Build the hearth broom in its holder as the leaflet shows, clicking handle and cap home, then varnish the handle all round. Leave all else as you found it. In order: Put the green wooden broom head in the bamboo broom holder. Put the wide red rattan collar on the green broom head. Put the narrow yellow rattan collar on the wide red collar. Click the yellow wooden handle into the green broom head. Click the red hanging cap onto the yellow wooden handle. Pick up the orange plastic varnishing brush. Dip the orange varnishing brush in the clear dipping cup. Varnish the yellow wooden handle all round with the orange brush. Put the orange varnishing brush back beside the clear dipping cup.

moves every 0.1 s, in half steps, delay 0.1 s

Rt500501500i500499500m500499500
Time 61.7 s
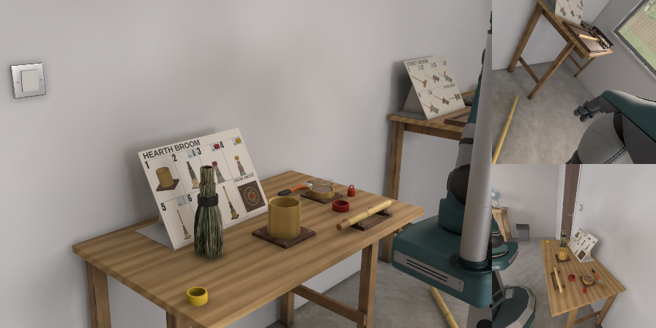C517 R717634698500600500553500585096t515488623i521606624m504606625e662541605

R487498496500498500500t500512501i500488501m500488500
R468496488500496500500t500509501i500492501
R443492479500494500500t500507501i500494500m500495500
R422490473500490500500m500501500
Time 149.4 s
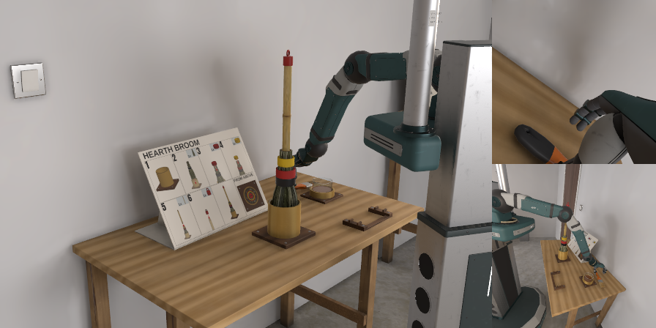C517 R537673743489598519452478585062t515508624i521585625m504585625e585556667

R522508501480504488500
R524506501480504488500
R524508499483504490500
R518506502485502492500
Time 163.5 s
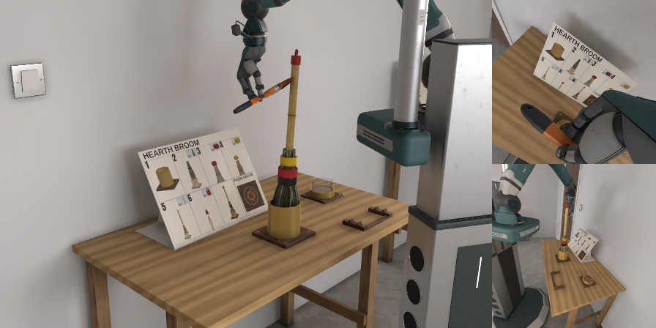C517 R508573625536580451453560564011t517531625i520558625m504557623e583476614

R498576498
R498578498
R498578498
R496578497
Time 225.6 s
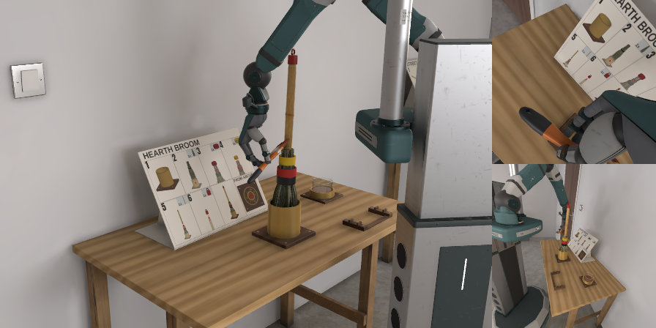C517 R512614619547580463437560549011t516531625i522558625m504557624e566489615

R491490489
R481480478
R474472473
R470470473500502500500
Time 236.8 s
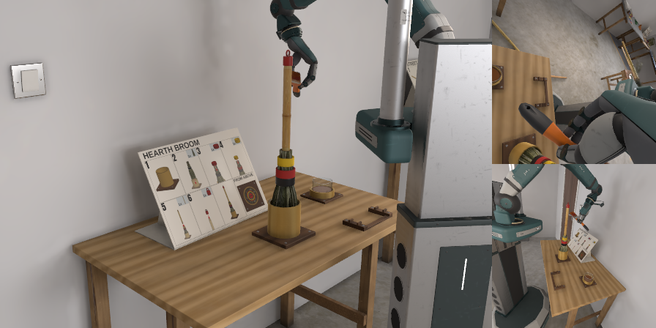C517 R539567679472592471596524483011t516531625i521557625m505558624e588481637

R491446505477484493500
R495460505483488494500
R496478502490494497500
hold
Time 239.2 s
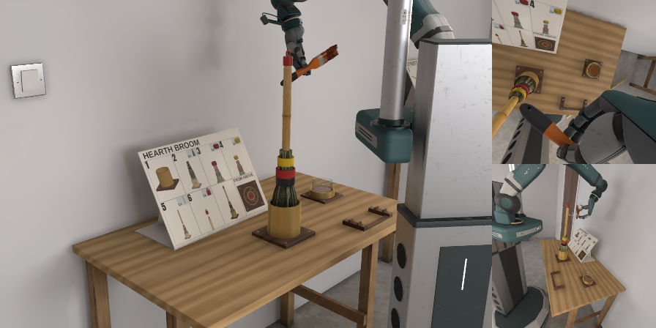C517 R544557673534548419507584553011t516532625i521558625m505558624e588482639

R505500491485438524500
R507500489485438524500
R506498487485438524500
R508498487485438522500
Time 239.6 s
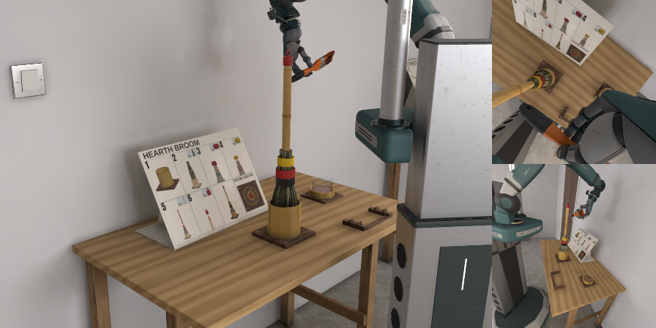C517 R546557671559548435471588538011t516532625i521558625m505558624e588481638

R509500489485438522500
R509500489487438522500
R510498487486438520500
R510496487486438520500
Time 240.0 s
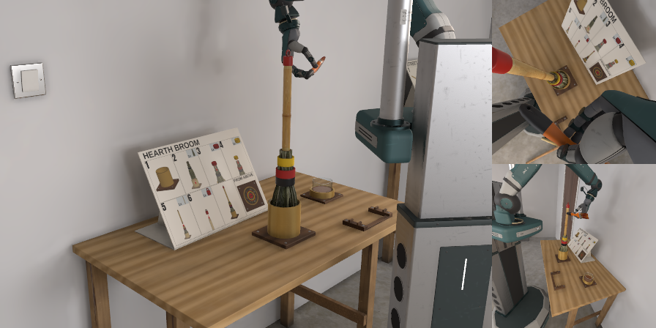C517 R549557670575553460447584511011t516532625i521558625m505558624e589479634

R510498487486436520500
R512498486488436520500
R514496484488438520500
R516496486488438518500
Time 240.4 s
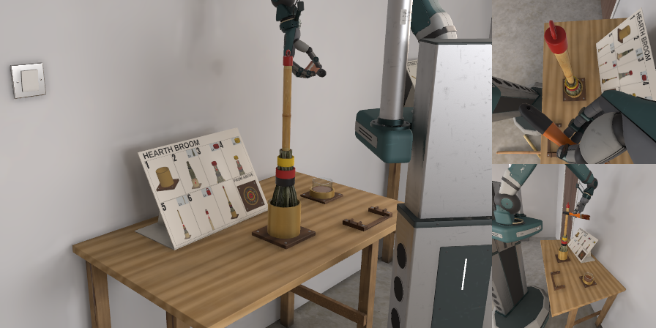C517 R551557667578563494439574473011t516532625i521558625m505558624e593475628

R514498486490436517500
R516498486490436517500
R518498486490436519500
R520496485492436517500
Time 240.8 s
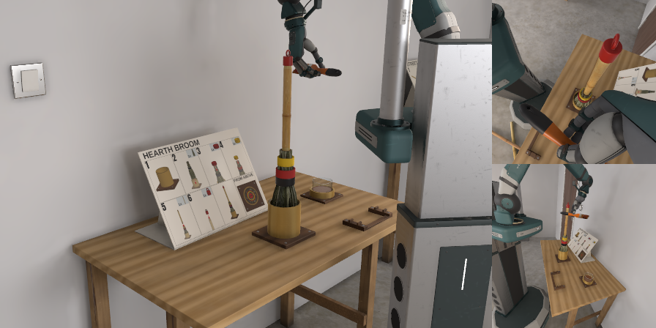C517 R554557666568571520447565445011t516532625i521558625m505558624e597472624

R519496488492434517500
R519498488494434517500
R521498487494434517500
R523498487496436517500
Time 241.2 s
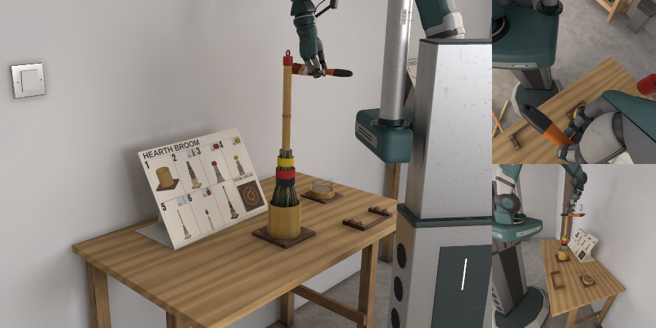C517 R557557664543580542471556423011t516532625i521558625m505558624e605468617

R523498489498436516500
R523500491500434516500
R523500491500434516500
R523500491502438514500
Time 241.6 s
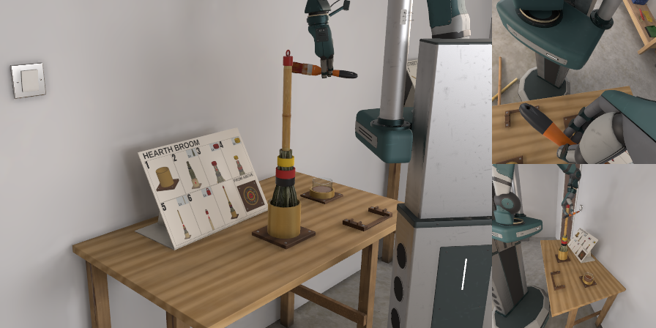C517 R560557662510584554503554416011t516532625i521558625m505558624e615465609

R517498490504442514500
R511500491505448511500
R503500492505456509500
R497500490503464506500
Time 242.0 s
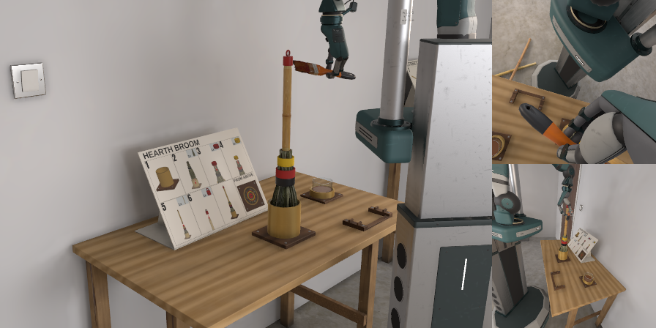C517 R562557660478581554532559426011t516532625i521558625m505558624e625464601

R487500490502472504500
R482500488502480502500
R487500492500488502500
hold
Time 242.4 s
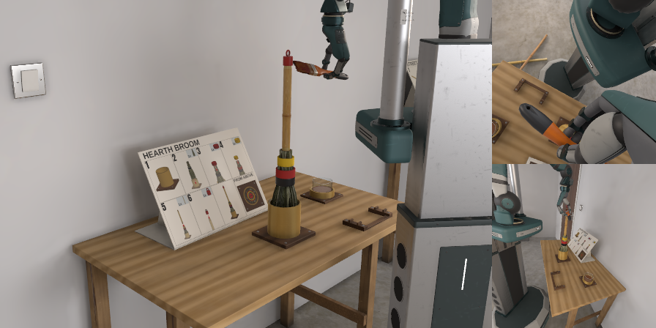C517 R559557658468580551542560432011t516532625i521558625m505558624e627464601

hold
hold
R485496492500502500500
R470494486500504500500
R464496482
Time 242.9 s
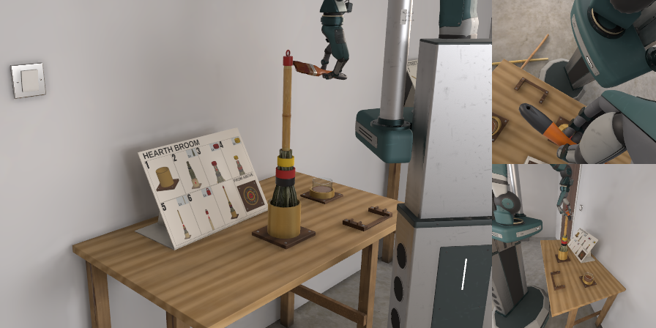C517 R558557657468580551542560432011t516532625i521558625m505558624e626464601

R468498486
R479502491
R487504496
R492508501500502502500
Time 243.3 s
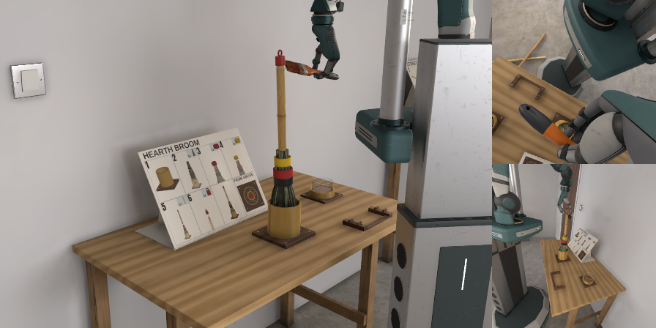C517 R551556654469580551542560432011t516532625i521558625m505558625e623464603

R493512505
R497524504
R498536502
R502552502
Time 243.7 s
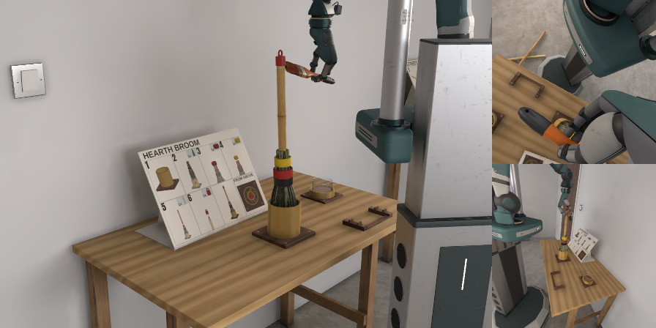C517 R550559655469580552541560432011t516532625i521558626m505558624e621464604

R504568501
R504576501
R504578501
R504576501
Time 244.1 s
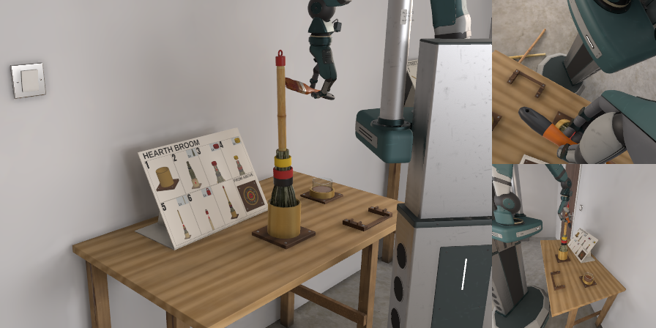C517 R551572656469580552541560431011t516532625i521558626m505558624e615465608

R504576500
R504576500
R504576501
R504574501
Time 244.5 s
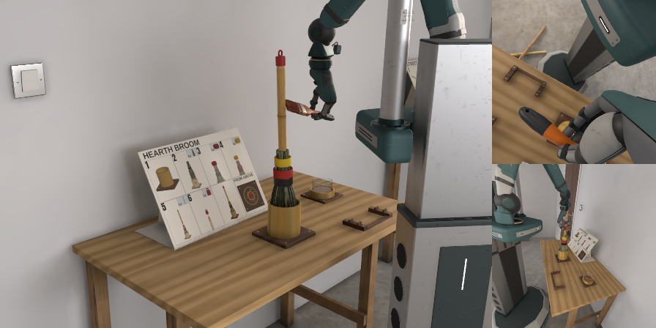C517 R551590656469580552541560431011t516532625i521558626m505558624e604468615

R504576501
R504576500
R504572500
R502558500
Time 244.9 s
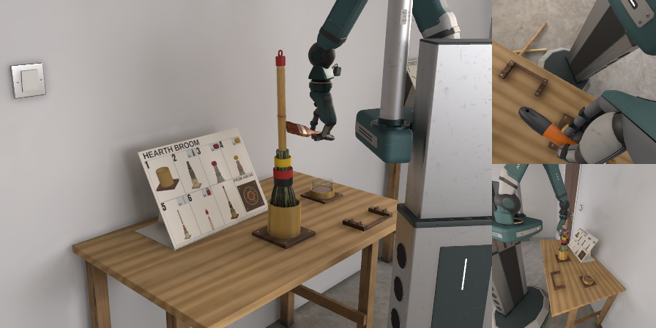C517 R552604656469580552541560431011t516532625i521558626m505558624e595472621

R502542500
R502526500
R502516500
hold
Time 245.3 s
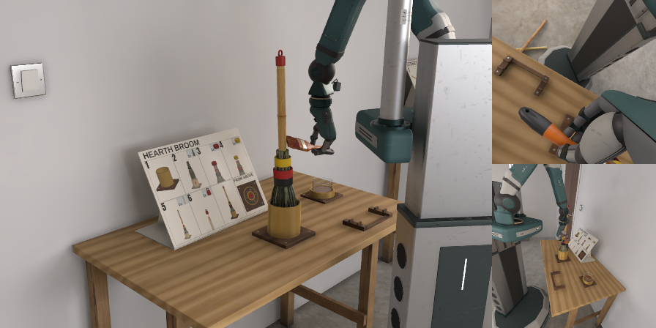C517 R552614656469580552541560432011t516532625i521558626m505558624e588476625

R502502502
R513490506
R528480513
R536472516500502500500
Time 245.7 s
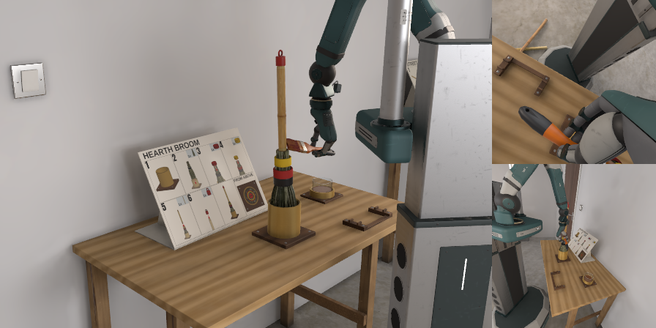C517 R554614657469580552541561432011t516532625i521558626m505558624e590475626

R534470518500504500500
R523462521500514498500
R509456527498522498500
R488450532498530498500
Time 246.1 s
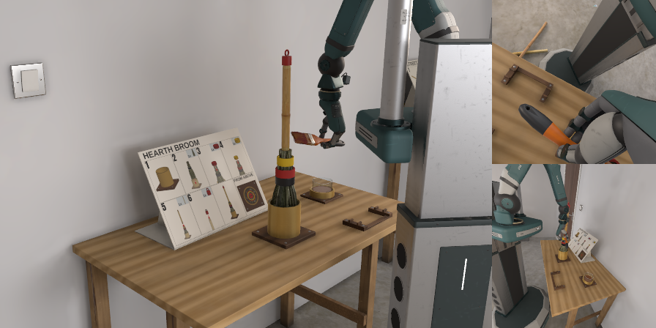C517 R560608661471580553538560430011t516532625i521558626m505558625e596472624

R472446536500536498500
R464444535500540498500
R466444536500540498500
R470442536500538498500
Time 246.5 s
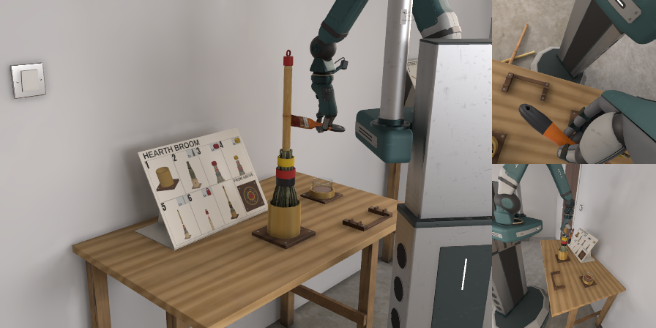C517 R556597667486581558521559422011t516532625i521558626m505558625e599471623

R472440538500538498500
R472442536500536498500
R472448534500534496500
R475456529500530496500
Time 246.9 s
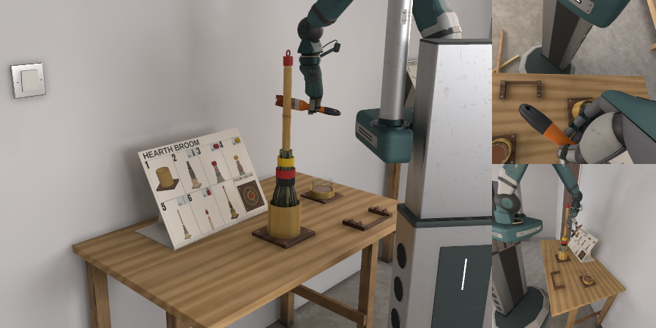C517 R551585675503581559500559419011t516532625i521558626m505558625e599471623

R479462525500526498500
R486470520500520500500
R492478513500514500500
R495488509500508500500
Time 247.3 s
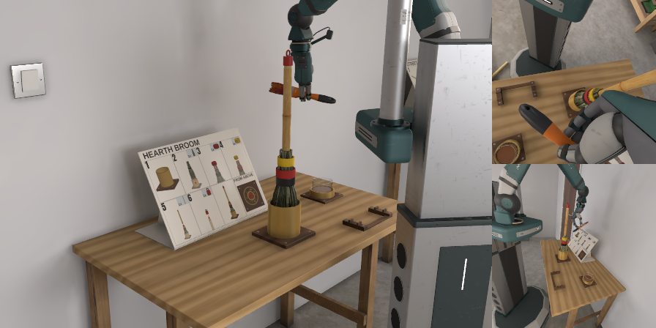C517 R547577680515581556486558420011t516532625i521558626m505558625e597472625

hold
hold
hold
R511512507500510500500
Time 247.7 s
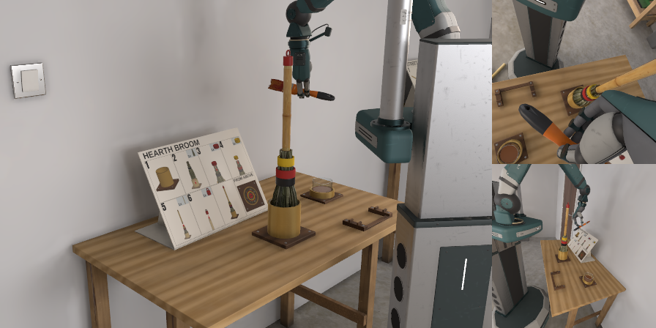C517 R546575681518581556483558421011t516532625i521558626m505558625e597472626

R524528515500522500500
R537544524500534498500
R546552529500544498500
R555564533500554496500
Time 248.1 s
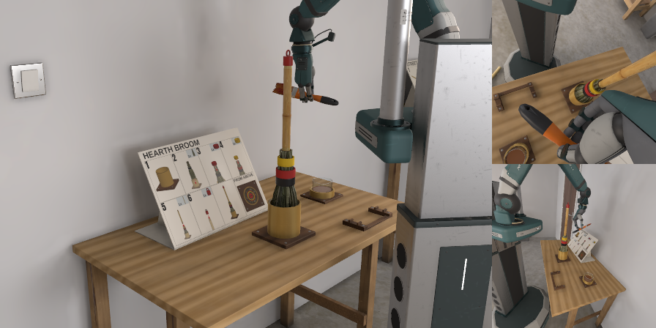C517 R552582685528581552470559425011t516532625i521558626m505558625e596474630

R559570539500560496500
R564576542500562496500
R566574542502562498500
R566574542502562498500
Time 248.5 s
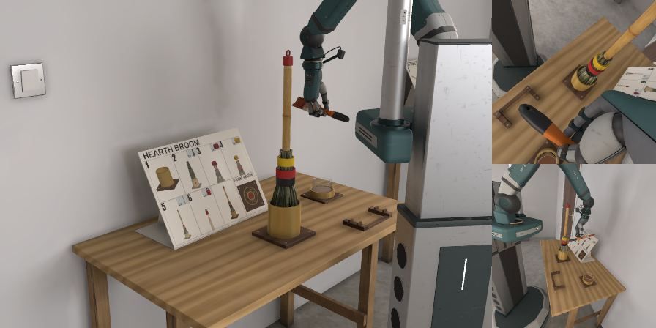C517 R564595691547580537446559440011t516532625i521558626m505558625e595479639

R566574542500562496500
R566576542500562496500
R566576542501564496500
R568576544501564496500
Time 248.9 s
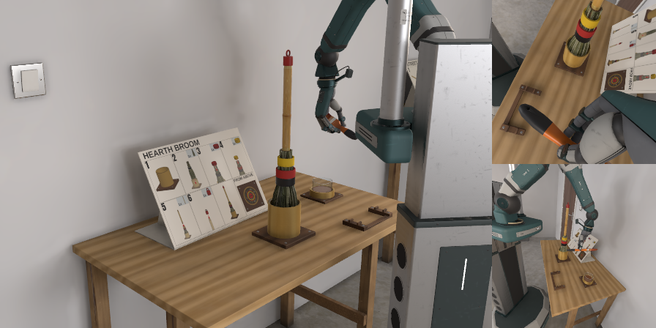C517 R578610699561578513427561469011t516532625i521558626m505558625e596487652

R568576544501562496500
R568576544501562496500
R568574544501562496500
R566570540501558496500
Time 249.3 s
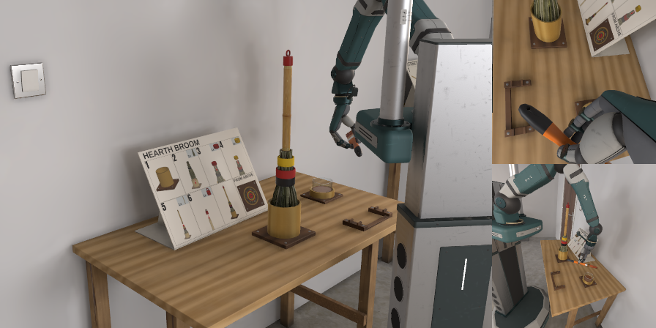C517 R592626707563576484423564504011t516532625i521558626m505558625e601499666

R561564537501552496500
R552556532501546496500
R544548529502540498500
R535538522502532498500
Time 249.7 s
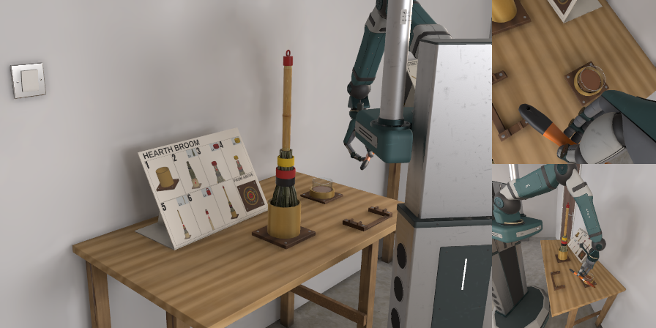C517 R605640714554574461432566533011t516532625i521558626m505558625e609511676

R528530517500524498500
R517518510500514500500
hold
hold
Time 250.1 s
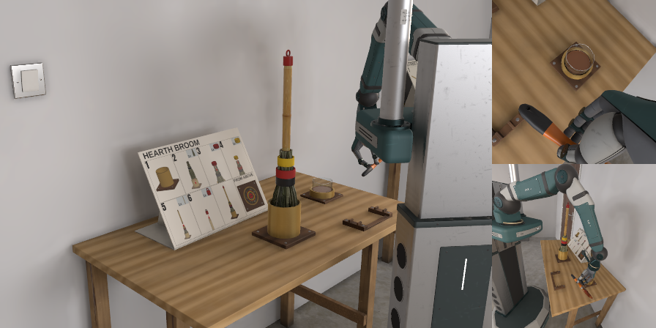C517 R611646717547574451441567544011t516532625i521558626m505558625e613518680

hold
hold
R500498500500500500500 B500500501
B503500508
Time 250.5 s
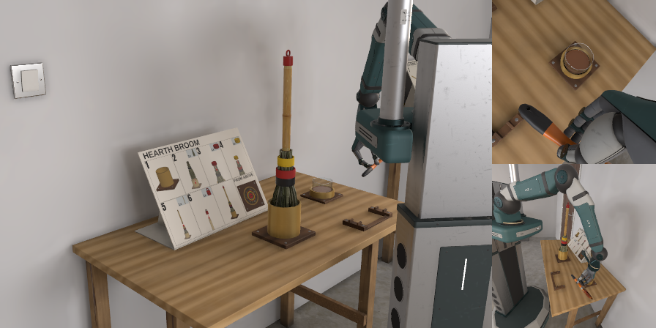C517 R611646717547574451441567545011t516532625i521558626m505558625e613517680

B509500521
R498502500 B516501537
R496502502 B523501551
R496500500 B528502562
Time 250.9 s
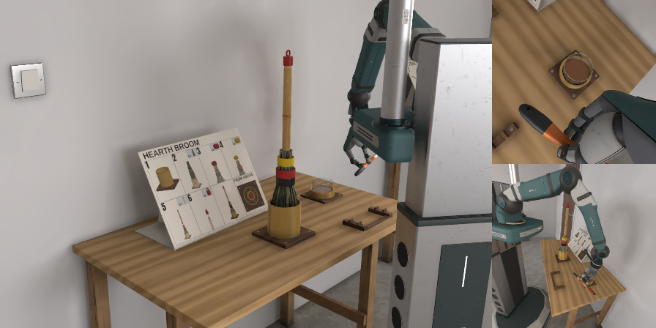C517 R601646720550574455438567540011t516532625i521558626m505558625e608517683

B532502570
R498500498 B534502577
B535503578
R498500500 B534503578
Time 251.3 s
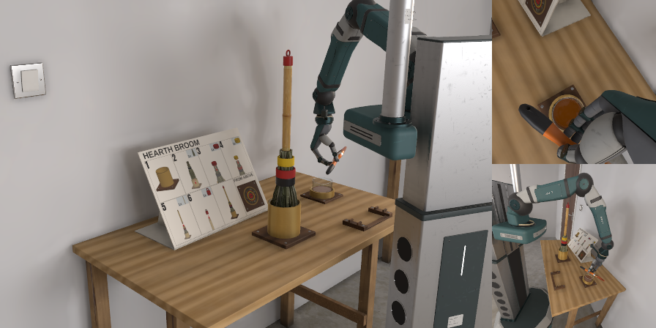C517 R568646725559574467430567525011t516532625i521558626m505558625e582517691

B532503573
B529502564
B525502553
B519501540
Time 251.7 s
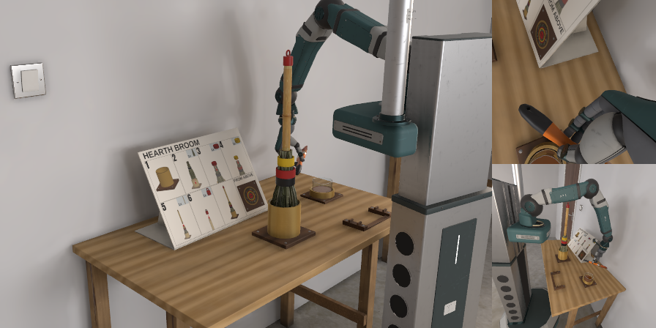C517 R540646724564574479427567512011t516532625i521558626m505558625e560517693

B512501527
R504498500
R506498501
hold
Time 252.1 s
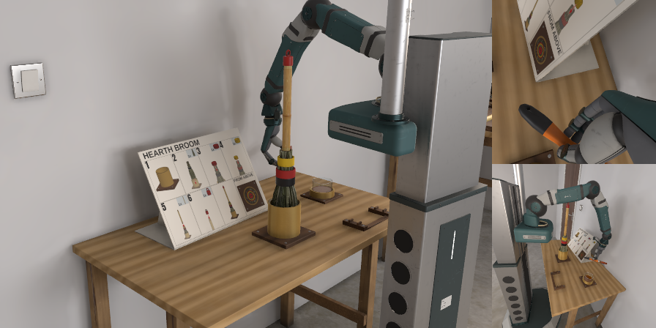C517 R534646723565574482426567508011t516532625i521558626m505558625e555517692

Rt500516494i500489496m499494497
hold
hold
R500500500
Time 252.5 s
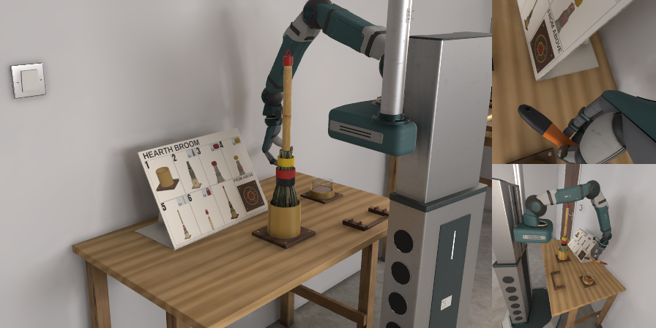C517 R534646723565574482426567508012t515531624i521558625m504558625e556517692

hold
hold
R505508509500508500500
R510516519500516498500
R518524530500522498500
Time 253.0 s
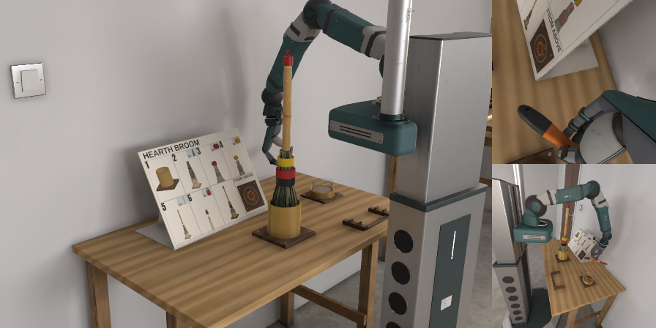C517 R535647724565574480427567511012t515531624i521558625m504558624e556519694

R521528536502526498500
R523532539502532498500
R523532541502534498500
R525530541502532498500
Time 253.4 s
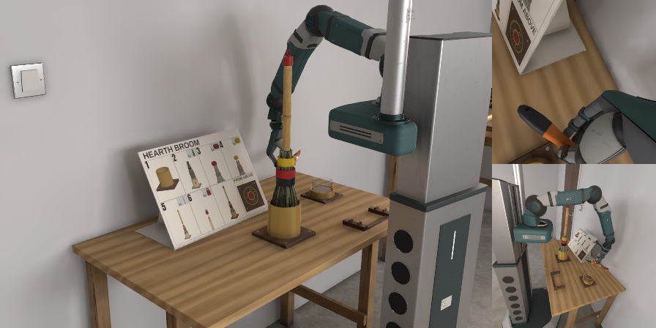C517 R539652730561573469431568523012t515531624i521558625m504558624e559525698

R523524537502530498500
R520524532502526498500
R516528528502522498500
R510534519500514498500
